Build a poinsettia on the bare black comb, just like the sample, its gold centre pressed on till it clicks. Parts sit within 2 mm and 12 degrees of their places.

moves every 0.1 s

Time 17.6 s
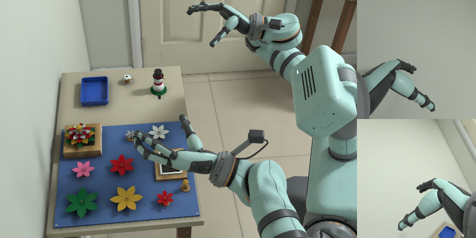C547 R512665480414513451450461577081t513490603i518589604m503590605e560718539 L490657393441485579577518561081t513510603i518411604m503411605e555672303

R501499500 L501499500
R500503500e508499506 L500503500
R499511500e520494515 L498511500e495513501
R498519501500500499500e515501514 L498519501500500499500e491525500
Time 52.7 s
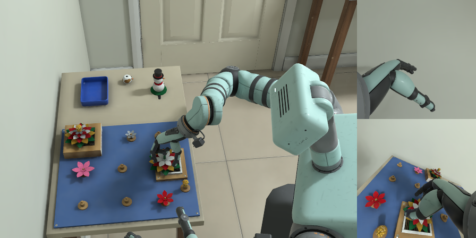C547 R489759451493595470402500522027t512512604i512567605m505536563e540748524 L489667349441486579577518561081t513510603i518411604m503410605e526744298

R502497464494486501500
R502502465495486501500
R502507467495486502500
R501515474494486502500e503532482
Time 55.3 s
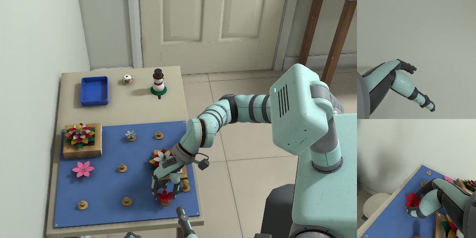C547 R490770432503591458400498490017t512519604i513559605m505537558e540766512 L489667349441486580577518561081t513510603i518411604m503410605e526744298

R501476511501500500500
R500475522503500500500
R500480532503499500500
R500490539502500501500e515496523
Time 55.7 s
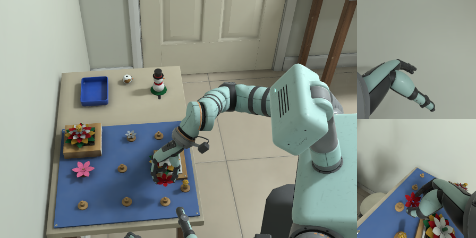C547 R489760441503592461401498490017t512519604i513559605m505536558e540758519 L489667349441486580577518561081t513510603i518411604m503410605e526744298

R500497541502500501500e519502522
R500498540503500500500e519500520
R500498534503500500500
R500500526502500500500
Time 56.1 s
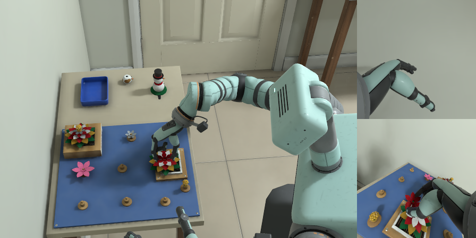C547 R489760458502593464401498490017t512519604i513559605m505536558e548758528 L490667349441486580577518561081t513510603i518411604m503410605e526744298

R500500518
R500499510501500500500
R501500504
Rt501503500
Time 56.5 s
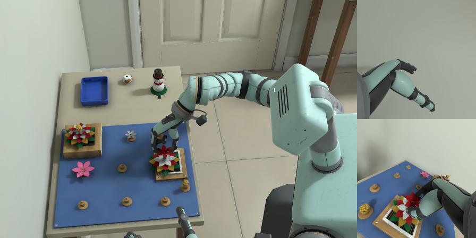C547 R488760463502594465401498489017t512519604i513559605m505536558e551758531 L489667349441486580577518561081t513510603i518411604m503410605e526744298

hold
hold
R501501500503501501500
R501504500506502501500
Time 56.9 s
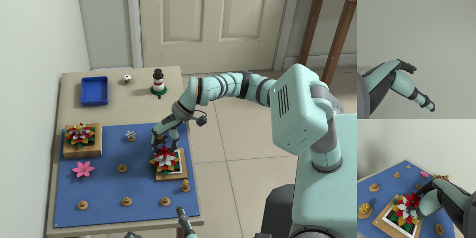C547 R488761463501595467401498490017t513519604i513559605m505536558e551758531 L490667349441486580577518561081t513510603i518411604m503410605e526744298

R501506500506501501500
R502508500505501502500
R502506500
R501503500501500500500
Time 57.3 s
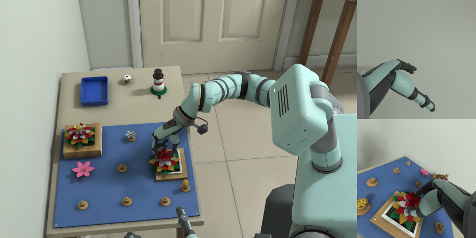C547 R488765463499597474400497492017t513519604i513559605m505536558e551758530 L489667349441486580577518561081t513510603i518411604m503410605e526744298

R501501500
hold
hold
hold
Rt500501500i500499500
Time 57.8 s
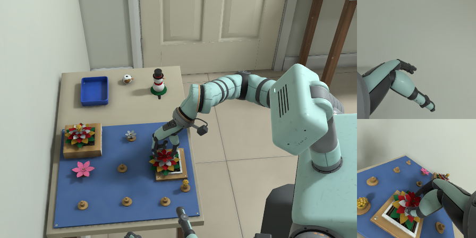C547 R488765463499597475400497491017t513519604i513559605m505536558e550758530 L490667349441486580577518561081t513510603i518411604m503410605e526744298

Rt499500500i500499500
Rt500499500i500501500
Rt500498500i500502500
Rt500498500i500503500
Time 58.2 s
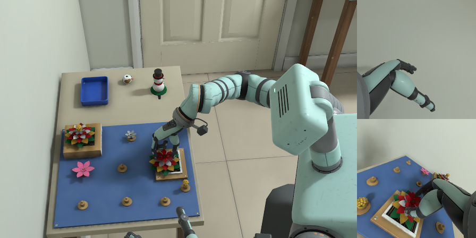C547 R488765463499597475400497491019t513517604i513561606m505536558e550758530 L489667349441486580577518561081t513510603i518411604m503410605e526744298

Rt500497500i500503500
Rt500497500i500504500m500500501
Rm500500503
hold
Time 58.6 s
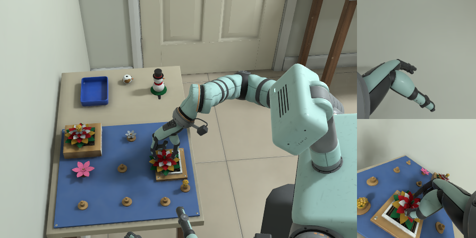C547 R488765463499597475400497491024t513514604i513565606m505536560e550758530 L489667349441486580577518561081t513510603i518411604m503410605e526744298

Rt500499500m500500503
hold
hold
R501494501499501500500t500503500i500497500
R499490503499502500500t500504500i500496500m500500498
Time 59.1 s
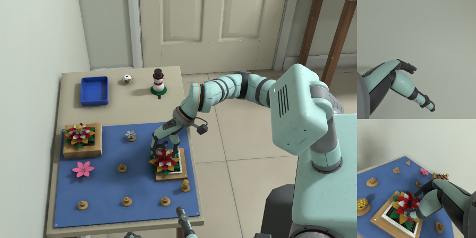C547 R488764463499596474400497492023t513515604i513564606m505536562e550758530 L489667349441486580577518561081t513510603i518411604m503410605e526744298

R493486509498505501500t500502500i500497500m500501500
R486485517497509501500t500499500i499500500m500500501
R476489527495513501500t500499500i500501500m500500501e500500500
R468495535494516501500e501506498
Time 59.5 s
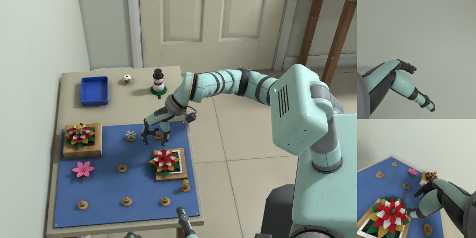C547 R479759472494595469400496508022t513516604i513563606m505537562e550755531 L490667349441486580577518561081t513510603i518411604m503410605e526744298

R466499538494517501500
R467501537494517502500
R471511532494516502500
R478522525495515502500
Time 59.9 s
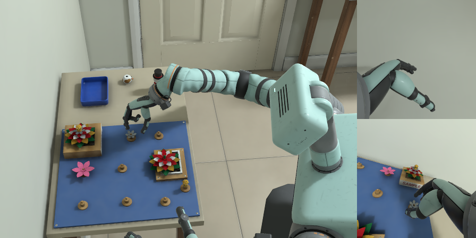C547 R465763487485591462405498533022t513516604i513563606m505537562e550758530 L490667349441486580577518561081t513510603i518411604m503410605e526744298

R488525514497511502500
R496523505498506501500
R500515501499503501500
R501506500
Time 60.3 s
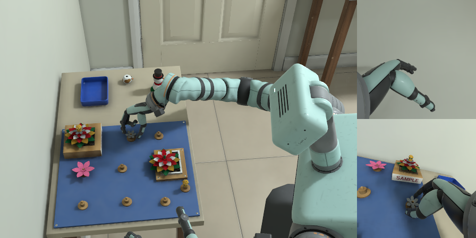C547 R462772489480590461409498541022t513516604i513563606m505537562e553764529 L490667349441486580577518561081t513510603i518411604m503410605e526744298

hold
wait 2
Rt500505500i500494500
R501499501
Rt500505500i500494500
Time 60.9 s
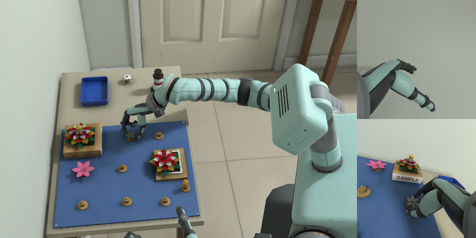C547 R462772489480590461409497540017t513519604i513559606m505537562e553764529 L490667349441486580577518561081t513510603i518411604m503410605e526744298

R501499500t500504500i500496500
Rt500501500i500497499
Rt500502500i500496499m500500499
Rt500503499i500496499m500500498
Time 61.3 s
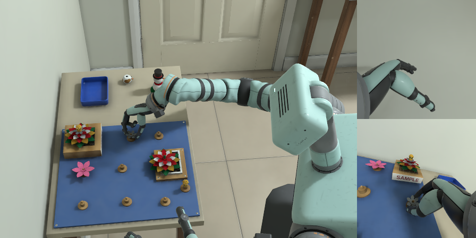C547 R462772489480590461409497541013t513521605i513555605m505537562e553764529 L489667349441486580577518561081t513510603i518411604m503410605e526744298

Rm500500497
R501496500
R501493500
R503487500
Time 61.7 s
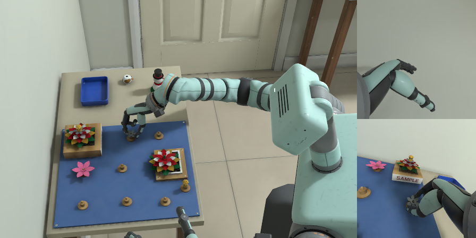C547 R462771489480590461409497541011t513522604i513554605m505537559e553763529 L490667349441486580577518561081t513510603i518411604m503410605e526744298

R504479498
R511475490
R521476480500500499500
R529482473501500499500
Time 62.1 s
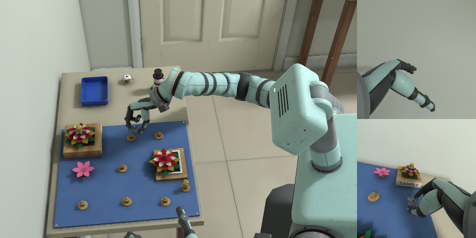C547 R467762485480590462409497541011t513522604i513554605m505537559e551759530 L489667349441486580577518561081t513510603i518411604m503410605e526744298

R533491468e498498499
R535497467e497501497
R534499468
R529499472500500499500
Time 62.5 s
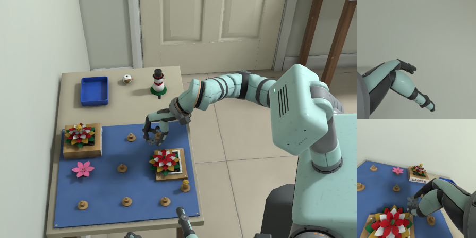C547 R481760470480591463409497541011t513522604i513554605m505537559e550758530 L489667349441486580577518561081t513510603i518411604m503410605e526744298

R523500478
R516500485
R509500492500499499500
R505499497
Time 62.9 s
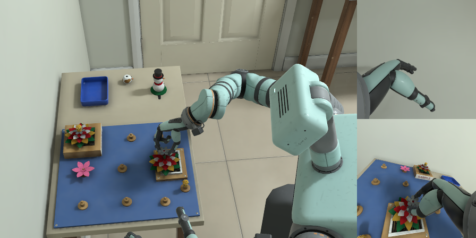C547 R488760463481591463409497541011t513522604i513554605m505537559e548756529 L490667349441486580577518561081t513510603i518411604m503410605e526744298

hold
hold
hold
R501501500501500499500
R501504500502500498500
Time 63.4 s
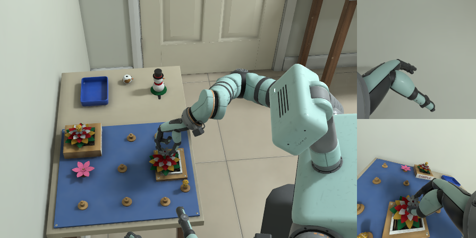C547 R489761463482591463409498541011t513522604i513554605m505537559e548756529 L490667349441486580577518561081t513510603i518411604m503410605e526744298

R500506500502500498500
R500507500501500498500
R501505500
R502502500
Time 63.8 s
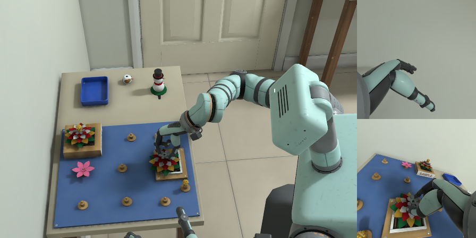C547 R488764463484592465409500541011t513522604i513554605m505537559e548756529 L489667349441486580577518561081t513510603i518411604m503410605e526744298

hold
R501499501
hold
hold
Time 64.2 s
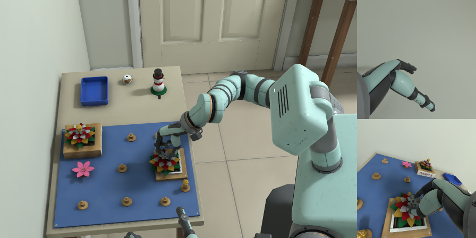C547 R489765463484592465409500540011t513522604i513554605m505537559e548757529 L490667349441486580577518561081t513510603i518411604m503410605e526744298

hold
Ri500499500
Rt500501500
Rt500499500i500501500
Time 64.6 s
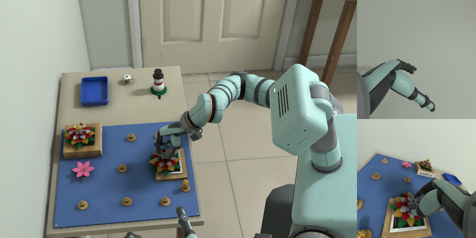C547 R489765463484592465409500541011t513522604i513555605m505537559e548757529 L490667349441486580577518561081t513510603i518411604m503410605e526744298

Rt500498500i500501500
Rt500497500i500502500
Rt500497500i500503500
Rt500496500i500504500
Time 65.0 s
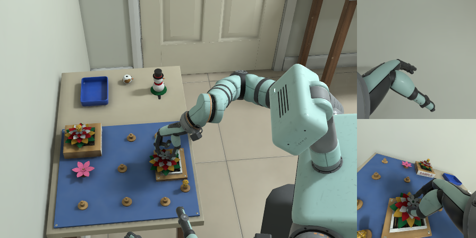C547 R489765463484592465409500541015t513520604i513556605m505537559e548757529 L490667349441486580577518561081t513510603i518411604m503410605e526744298

Rt500496500i500505500
Rt500496500
Rt500496500
R501499500t499497500
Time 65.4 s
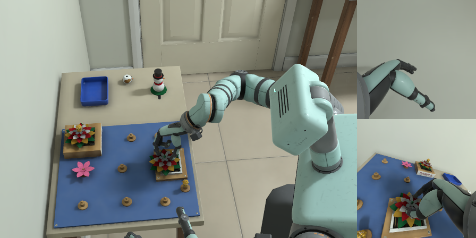C547 R489764463484592465409500541020t513516604i513560605m505537559e548757529 L490667349441486580577518561081t513510603i518411604m503410605e526744298

hold
hold
Rt500500501i500502500
R501497500i499501500m500500503
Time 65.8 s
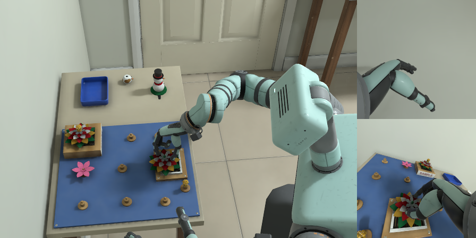C547 R489764463484592465409500541021t513515604i513561605m505537559e548757529 L490667349441486580577518561081t513510603i518411604m503410605e526744298

R501494500t500503500i500498500m500500502
R503491498500497501500m500500501
R506489495500492501500t500503500i500497500m500500498
R509489490499488500500t500501500i500501500m500500501e499503497
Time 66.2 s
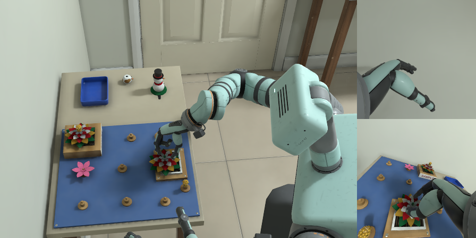C547 R490761461486592464406499533017t513518604i513558605m505536560e548755529 L490667349441486580577518561081t513510603i518411604m503410605e526744298

R513491484499485500500e499507495
R516494480499483501500
R516496479498482501500
R516499479498481500500
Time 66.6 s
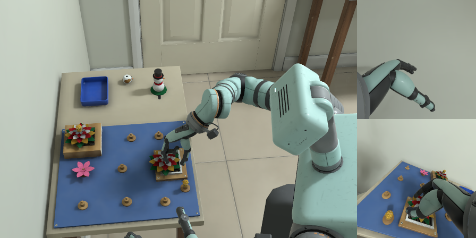C547 R497759452496592460400499507018t513518604i513560605m505536562e547758527 L490667349441486580577518561081t513510603i518411604m503410605e526744298

R516502479499481500500
R515506481499482501500
R513511484498483501500e505524489
R509515489498486500500e508525490
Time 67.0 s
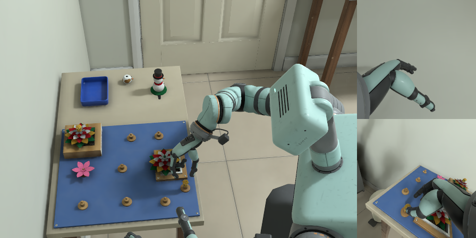C547 R503764444506591459402498480018t513518604i513560605m505536562e548765523 L489667349441486580577518561081t513510603i518411604m503410605e526744298

R504517496499491500500e510521493
R502514500500496500500e510516495
R502508500500498500500e506509497
R501502500
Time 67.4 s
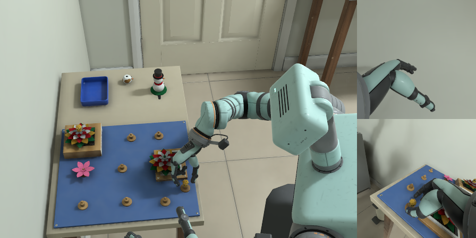C547 R503769443509591459404498474018t513518604i513560605m505536562e551772521 L490667349441486580577518561081t513510603i518411604m503410605e526744298

hold
hold
Rt500501500i500499500
Rt500504500i500496500
hold
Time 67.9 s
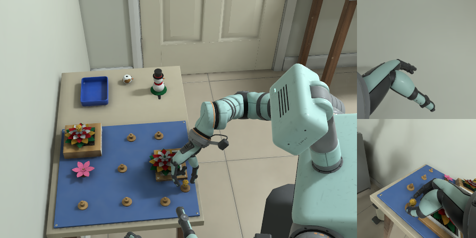C547 R503769443509591459404498474015t513520604i513558605m505536562e552772521 L489667349441486580577518561081t513510603i518411604m503410605e526744298

Rt500504500i500496500
Rt500504500i500496500
Ri500496500
Rt500503500i500496500
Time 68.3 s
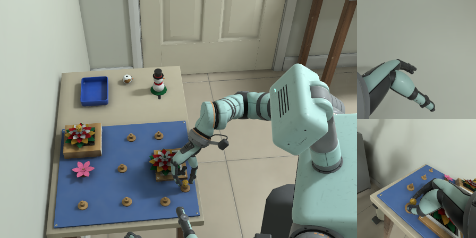C547 R503769443509591459404498474009t513524604i513554605m505536562e552772521 L489667349441486580577518561081t513510603i518411604m503410605e526744298

Rt500503500i500496500
Rt499500500i499500500
Rt500502499i500497499m500500499
R501499501m500500498
Rt501504499i501496499
Rm500500498
R501496500t500504500m500500498
